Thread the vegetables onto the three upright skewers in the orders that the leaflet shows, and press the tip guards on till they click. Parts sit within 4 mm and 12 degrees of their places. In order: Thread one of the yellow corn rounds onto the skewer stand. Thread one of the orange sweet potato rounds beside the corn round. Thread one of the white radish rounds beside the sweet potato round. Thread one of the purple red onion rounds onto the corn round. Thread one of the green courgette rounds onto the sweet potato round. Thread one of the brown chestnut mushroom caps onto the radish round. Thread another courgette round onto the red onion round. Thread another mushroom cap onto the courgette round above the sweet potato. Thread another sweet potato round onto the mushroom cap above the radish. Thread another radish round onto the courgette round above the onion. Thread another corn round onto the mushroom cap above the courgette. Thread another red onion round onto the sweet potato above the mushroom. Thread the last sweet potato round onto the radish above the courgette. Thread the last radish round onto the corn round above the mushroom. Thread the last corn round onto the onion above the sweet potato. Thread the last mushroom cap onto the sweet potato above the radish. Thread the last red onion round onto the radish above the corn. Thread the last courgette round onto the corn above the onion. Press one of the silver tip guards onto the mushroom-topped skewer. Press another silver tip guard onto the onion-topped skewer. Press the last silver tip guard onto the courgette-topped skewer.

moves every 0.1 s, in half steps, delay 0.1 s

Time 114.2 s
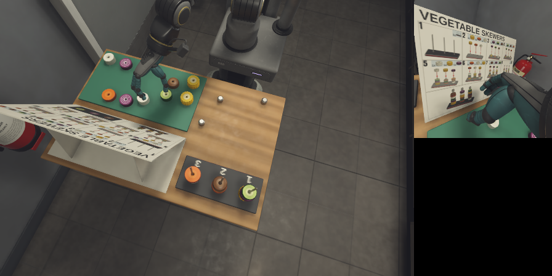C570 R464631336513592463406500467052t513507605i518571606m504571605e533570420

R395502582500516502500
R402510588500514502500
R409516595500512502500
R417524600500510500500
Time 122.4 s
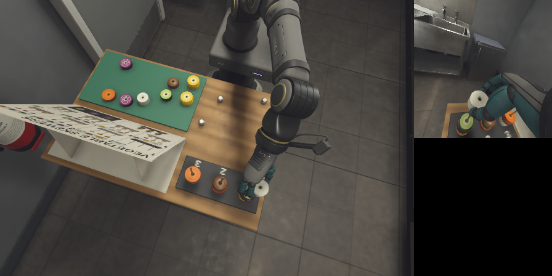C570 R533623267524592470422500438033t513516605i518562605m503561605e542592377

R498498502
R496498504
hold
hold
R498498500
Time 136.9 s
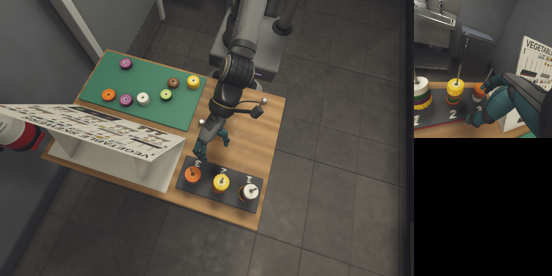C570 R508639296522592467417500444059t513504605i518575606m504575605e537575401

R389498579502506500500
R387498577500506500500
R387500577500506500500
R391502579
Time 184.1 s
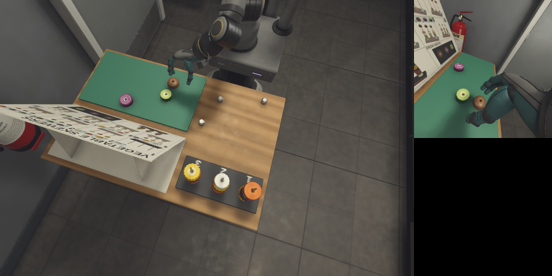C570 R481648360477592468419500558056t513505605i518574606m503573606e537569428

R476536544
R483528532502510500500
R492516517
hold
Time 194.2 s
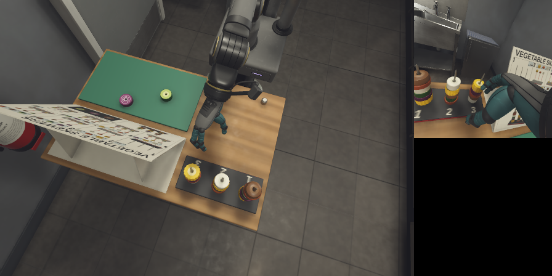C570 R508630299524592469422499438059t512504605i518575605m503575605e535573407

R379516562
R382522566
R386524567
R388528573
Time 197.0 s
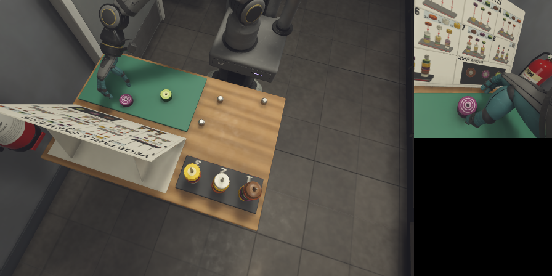C570 R430656352524592469420500439059t512504605i518575605m503575605e504582412

R514538483
R513542485t500502500i500498500m500497500
R507538489t500504500i500496500m500495500
R503532494t500504500i500496500m500495500
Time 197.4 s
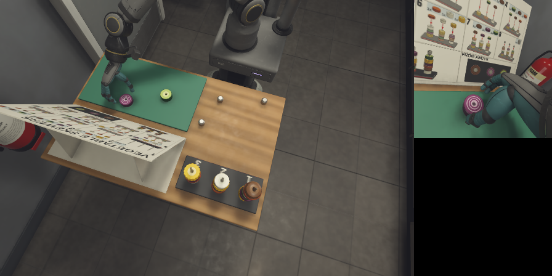C570 R432662349524592469421500439058t512504605i518574605m503574605e503583411

R502520500t500504500i500496500m500495500
Rt500504500i500496500m500495500
Rt500504500i500495500m500495500
Rt500504500i500495500m500495500
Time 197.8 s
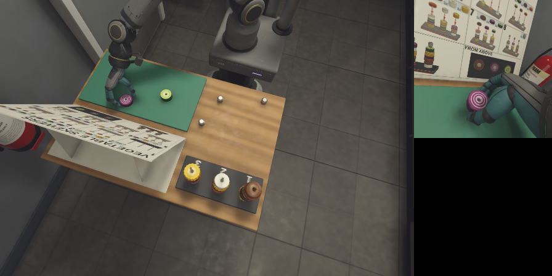C570 R432666349524592469420500439048t513508605i518569605m504568605e501584411

Rt500504500i500495500m500495500
Rt500499500i500495500m500501500
Rt500504500i500498500m500499500
Rt501510499i500496499m500498499
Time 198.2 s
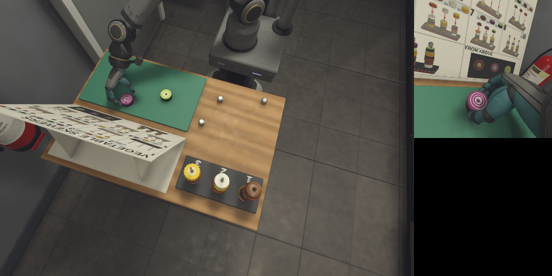C570 R432666349524592469420500439042t513510605i518564606m504564605e501584411

Rt501516498i500493499m500495499
R500496498
R500476498t501515498i500490498m500494499
R505452493
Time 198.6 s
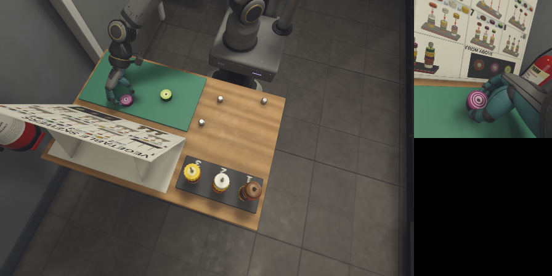C570 R432666349524592469420500439040t513512605i518564606m504564605e501584411

R524426482m500494499
R547412465500502500500
R571414449
R584422438
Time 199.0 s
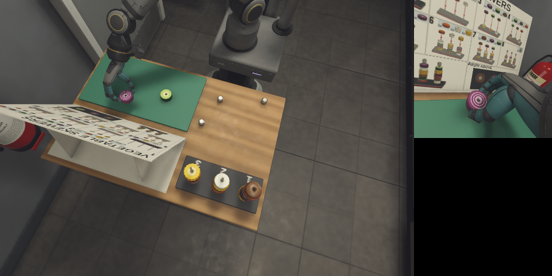C570 R437653345523592468420500440039t513512605i518564605m503564605e508580411

R594434431
R598440428500502500500
R600446428
R601448426
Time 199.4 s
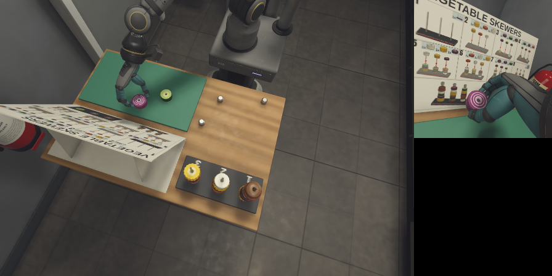C570 R454641332523592468419500441039t513512605i518563605m503564605e520574411

R601454424
R599456422500502498500
R599458420
R599460418
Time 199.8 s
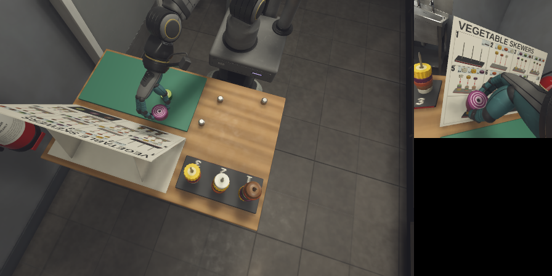C570 R472632319523592468419500441039t513512605i518563605m503564605e528572411

R596464414500502500500
R596470410
R593474407
R591478403500502498500
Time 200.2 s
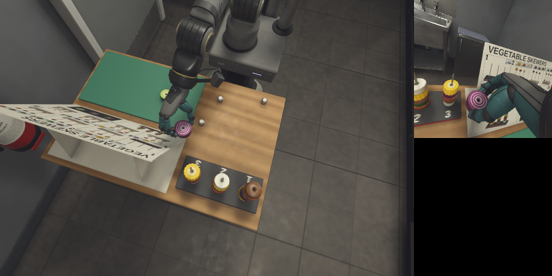C570 R490626303522592468418500442039t513512605i518563605m503564605e531573407

R587484399
R583490400
R573496407498502500500
R560498418
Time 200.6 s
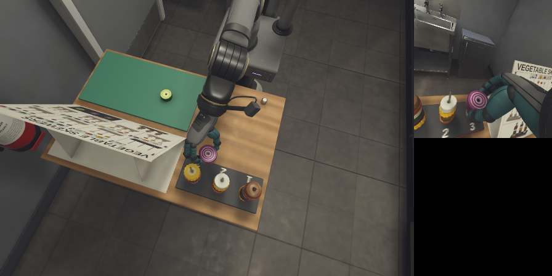C570 R505623285523592468418501443039t513512605i518563605m503564605e534578395

R542500438
R526502459
R512502479
hold
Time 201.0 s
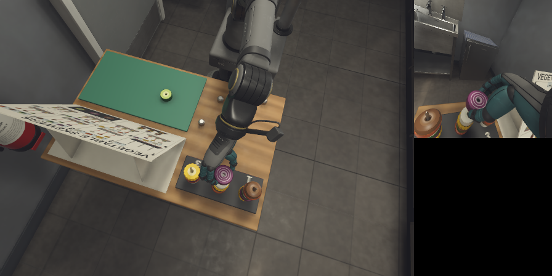C570 R513624274522592468417500444039t513512605i518563605m503564605e536585384

hold
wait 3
R498498502
R496498502
hold
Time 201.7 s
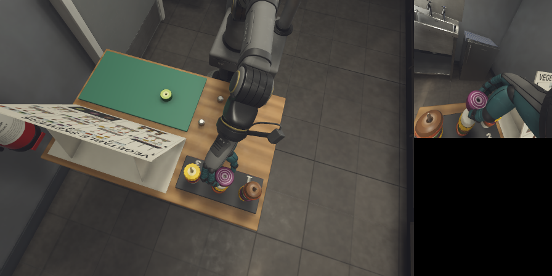C570 R513624274522592467417500444039t513512605i518563605m503564605e536586383

hold
hold
R500506502
R500516502
R500522502
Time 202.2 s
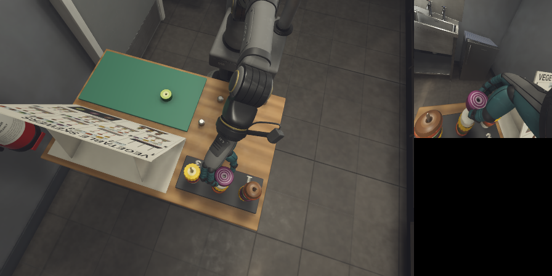C570 R513624274522592467417500444039t513512605i518563605m503564605e536586383

R498526500
R498528500
R500532500
R500536502
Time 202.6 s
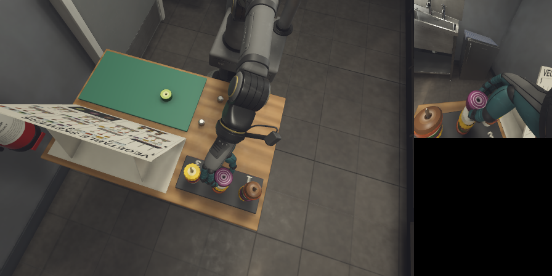C570 R513628274522592467417500444039t513512605i518563605m503564605e536586384

R500540502
R498538502
R498530500t500511499i499493499m500496499
R498520500t500504500i500498500m500499500
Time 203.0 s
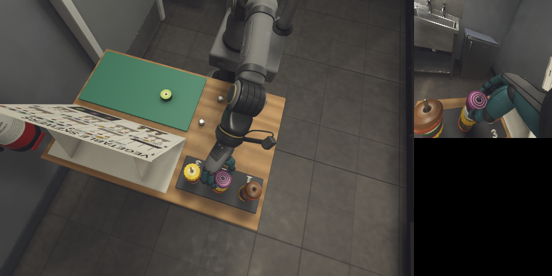C570 R513635274522592467418500443039t513512605i518563605m503564605e537586383

R498510500t500499500i500501500m500501500
Rt500499500i500501500m500501500
Rt500499500i500502500m500502500
Rt500498500i500502500m500503500
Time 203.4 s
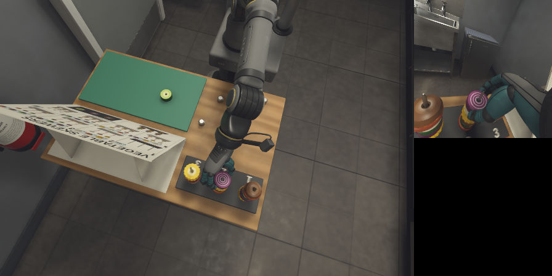C570 R513638274522592467418500443043t513510605i518565605m503565605e537586383

Rt500495500i500506500m500507500
Rt500493500i500508500m500509500
Rt500496500
R498496500m500503500
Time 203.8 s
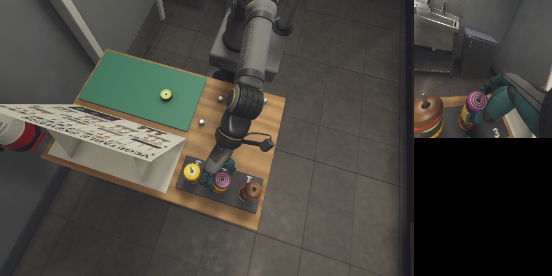C570 R513638274522592467417500443056t512504605i518572605m503573606e537586383

R498480502
R497462512
R504456546
R510466581t500501500i500499500m500498500
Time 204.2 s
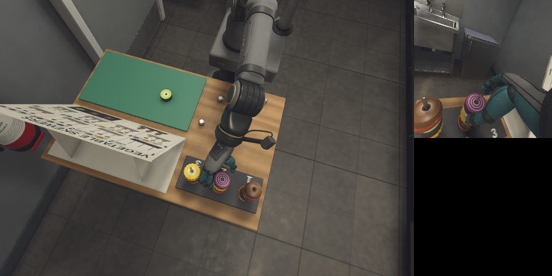C570 R513634275522592467417500444058t512504605i518574605m503575606e537586384

R504488606502504500500t500502500i500498500m500499500
R487508612502510500500t500507500i500495500m500497499
R468522608502522500500t500499500i500499500m500499500
R457528601502532500500t500505500i500497500m500498500
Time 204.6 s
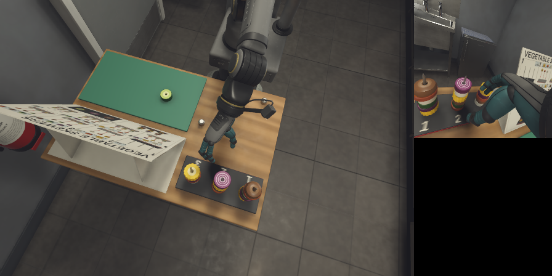C570 R513632293521592466415500447052t513507605i518571605m503572605e539576398

R451532595502540500500t500499500i500502500m500501500
R447532592502544500500
R442532588502544500500m500501500
R440532586502544500500
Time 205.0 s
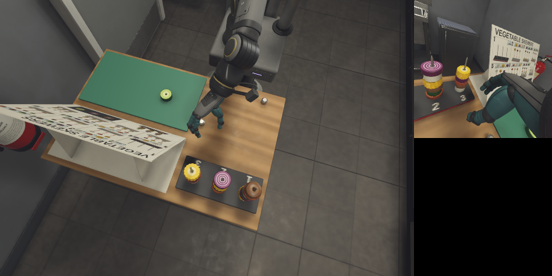C570 R505637308514592463406500465052t513507605i518572605m503573605e539571410

R438534584502544500500
R440534584500544500500
R438534584500544500500
R438534584502544500500
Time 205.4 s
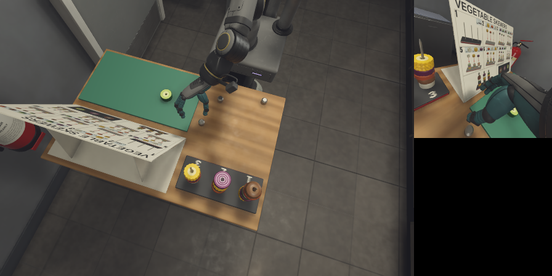C570 R493644326502592460400500495054t512507605i518573605m503573605e538570416

R438532584502544500500
R440532582502544500500
R440530582500544500500
R437530580502544502500
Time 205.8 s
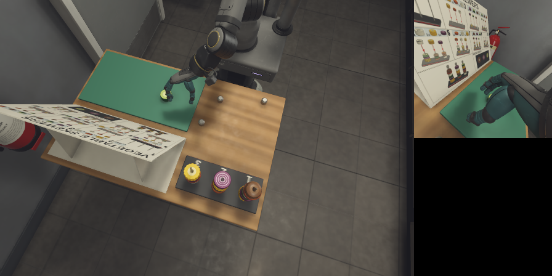C570 R482650341492592462402501522054t512507605i518573605m503573605e537570420

R443528576502536502500
R450524567502528500500
R463518550500516500500
R473510533
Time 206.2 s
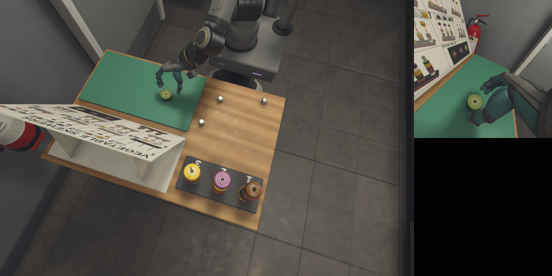C570 R472654354484592465409500542054t512507605i518573605m503573605e536570420

R486506517
hold
hold
hold
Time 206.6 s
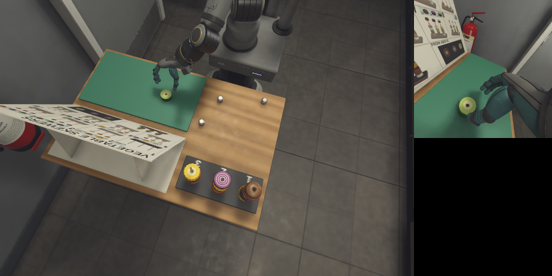C570 R469656358483592465410500544054t512507605i518573605m503573605e535570421

hold
hold
R500500498
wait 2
R497512490
R492526483
R490538479
R490542481t500502500i500497500m500497500
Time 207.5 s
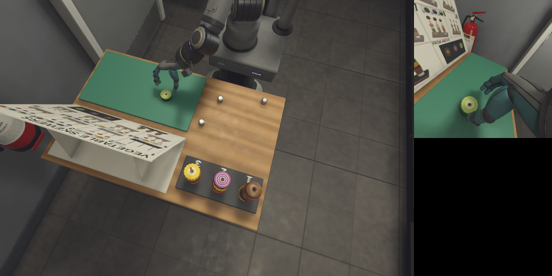C570 R469657357483592465410500544054t512507605i518573605m503573605e535570418

R495538488t500504500i500495500m500495500
R497532494m500495500
R498520500t500503500i500495500m500495500
Rt500503500i500495500m500495500
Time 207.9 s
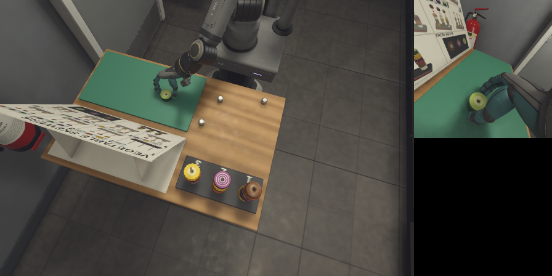C570 R468664354483592465410500544047t513510605i518568605m503569605e535572410

Rt500503500i500495500m500495500
R500500500t500504500i500495500m500495500
Rt500504500i500495500m500495500
Rt500501500i500499500m500499500
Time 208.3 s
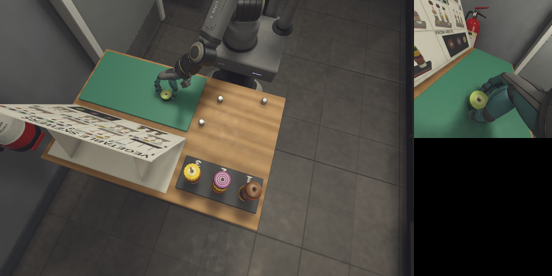C570 R468666354483592465410500544039t513512605i518563605m503563605e535572409

Rt500506499i500497499m500499499
Rt501512498i500494499m500498499
Rt501515497i500491498m500496498
R498496498m500496499
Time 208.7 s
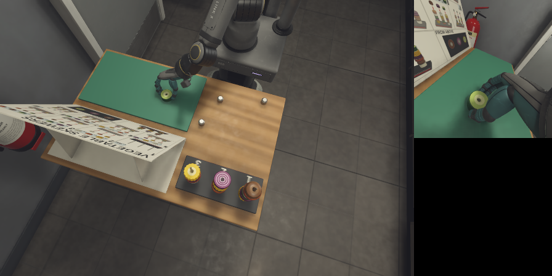C570 R468666354483592465410500544037t513513605i518562605m503563605e535572409

R498478498t501514498i499489498m500494499
R499454494500498500500
R512428477500488500500
R524412456500476500500
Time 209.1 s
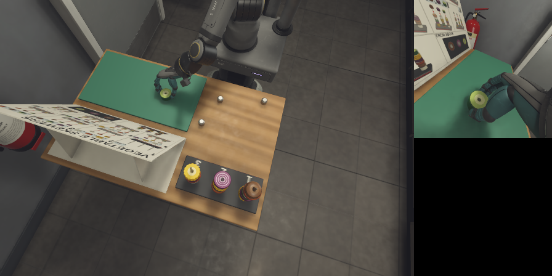C570 R468662354483592465410500544035t513514604i518561605m503561605e535571411

R540412432500464500500
R546418417500458500500
R553430406500456500500
R555436404500456500500
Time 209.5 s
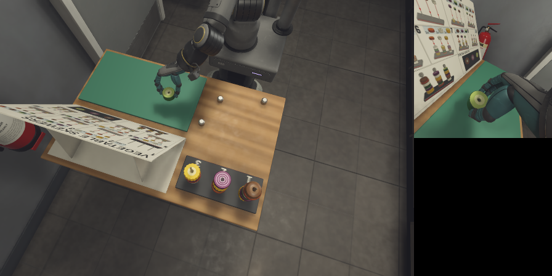C570 R474647343490592462403500526035t513514605i518561605m503561605e536570419

R559442402500456500500
R557444400500454500500
R556446396500454498500
R552448393500454498500
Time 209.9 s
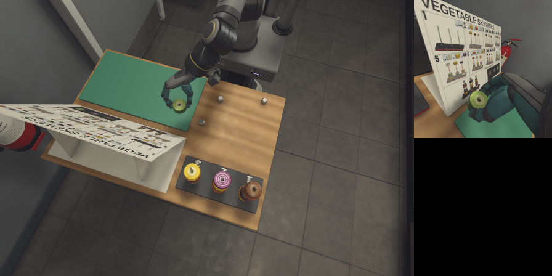C570 R485636326500592462400500499035t513514605i518561605m503561605e537570416

R548452389498456500500
R539456386498456500500
R527462383498456500500
R515468380500456500500
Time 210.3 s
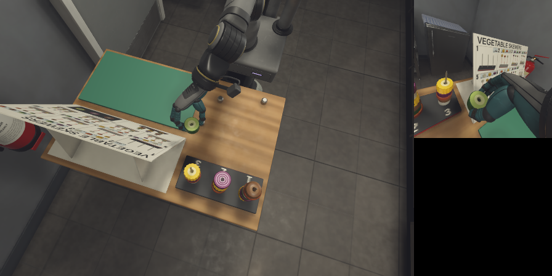C570 R494627306511592463404500471035t513514605i518561605m503561605e538572407

R497480390498462500500
R485492403498472498500
R475500432498484498500
R478502456
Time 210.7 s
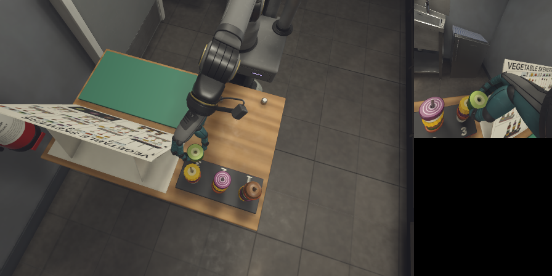C570 R496623286520592467414500449035t513514605i518561605m503561605e533580391

R484502479
hold
hold
hold
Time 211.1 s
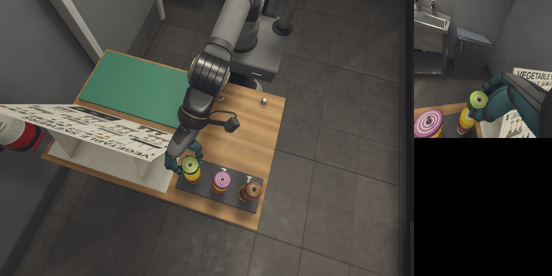C570 R493623280521592468416501446035t513514605i518561605m503561605e530585385

hold
hold
hold
R498498502
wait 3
R500508500
R502518500
R502526500
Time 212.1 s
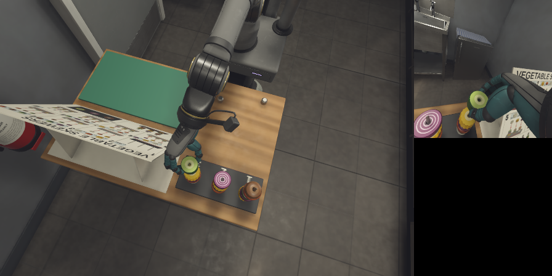C570 R493624280521592467415500447035t513514605i518561605m503561605e530585386

R500526500
R498528502
R498532500
R500540500
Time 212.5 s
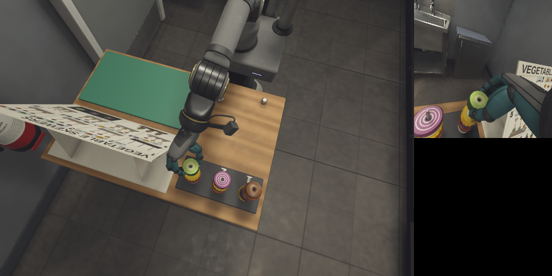C570 R493629280521592467415500447035t513514605i518561605m503561605e530585386

R500544500
R500542500
R500532502t500511498i500493498m501497499
R500520500t500504500i500498500m500499500
